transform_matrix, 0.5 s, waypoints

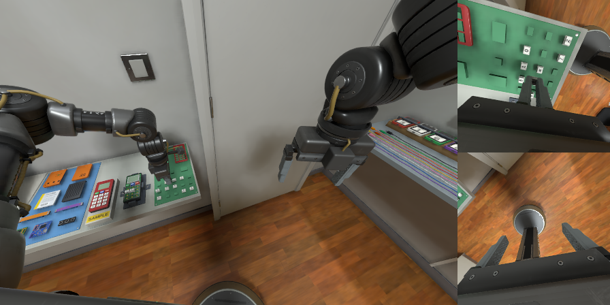R 354 -158 320, 0 0 -100, 0 -100 0, 110. L 509 296 52, 0 0 -100, -91 -41 0, 10. Camera 133 6 595, 72 5 -69, 7 -100 0
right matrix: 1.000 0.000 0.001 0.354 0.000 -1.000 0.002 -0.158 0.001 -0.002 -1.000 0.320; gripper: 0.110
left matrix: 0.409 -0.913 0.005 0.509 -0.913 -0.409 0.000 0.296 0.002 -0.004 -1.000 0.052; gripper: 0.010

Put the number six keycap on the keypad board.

right matrix: 1.000 0.000 0.001 0.353 0.000 -1.000 0.002 -0.158 0.001 -0.002 -1.000 0.320
left matrix: 0.416 -0.909 -0.004 0.472 -0.909 -0.416 -0.003 0.410 0.001 0.005 -1.000 0.063; gripper: 0.006
